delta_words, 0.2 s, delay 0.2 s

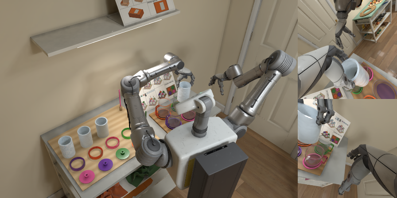R 471 1051 1362, 0 100 0, -42 0 91, 104, tips 9 -10 133, 25 112 135, 7 113 135, -11 113 131. L 248 1000 1338, 0 100 -1, -95 -1 -32, 75, tips 11 -5 134, 26 -96 136, 7 -96 135, -11 -47 60. Base. Camera 1320, 0 64 76, 100 -1 0

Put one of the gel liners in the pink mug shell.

R right 0 L right 57 down 10 away 10 ccw 1 close 15t498473498i499514500m500514499r500501500 B500500500
